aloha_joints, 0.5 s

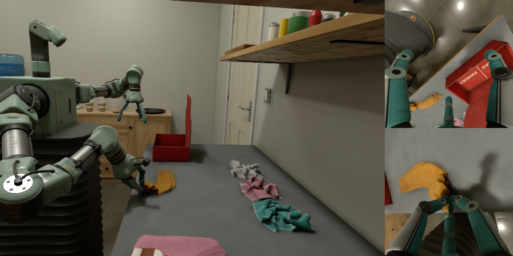R joints 35 56 -44 138 -153 92 -2, 420 -183 40, 42 37 -83, -63 -54 -56, 1, tips 0 -7 148, 7 5 149, -9 6 149. L joints 88 70 -63 131 -128 140 84, 338 330 199, 0 0 -100, 26 97 0, 142, tips 0 82 147, 71 -41 147, -71 -41 147. Torso joints 306. Base. Camera 517 -1080 443, 9 98 -20, 100 -9 4
[1.535, 1.215, -1.105, 2.280, -2.235, 2.448, 1.472, 1.00, 0.000, 0.082, 0.147, 0.071, -0.041, 0.147, -0.071, -0.041, 0.147, 0.614, 0.969, -0.761, 2.411, -2.676, 1.604, -0.027, 0.01, 0.000, -0.007, 0.148, 0.007, 0.005, 0.149, -0.009, 0.006, 0.149, 0.306, 0.000, 0.000, 0.000]

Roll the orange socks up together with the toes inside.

[1.535, 1.215, -1.105, 2.280, -2.235, 2.448, 1.472, 1.00, 0.000, 0.082, 0.147, 0.071, -0.041, 0.147, -0.071, -0.041, 0.147, 0.627, 0.993, -0.776, 2.412, -2.646, 1.626, -0.059, 0.25, 0.000, 0.021, 0.131, -0.024, -0.014, 0.122, 0.025, -0.014, 0.122, 0.306, 0.000, 0.000, 0.001]
